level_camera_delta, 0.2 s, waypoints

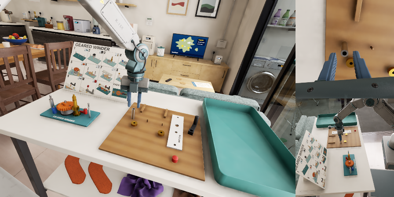R -31 321 554, 0 100 0, 100 0 -7, 30. Camera 406, 4 46 89, 100 -10 0

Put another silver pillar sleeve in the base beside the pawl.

R500521500500500500500
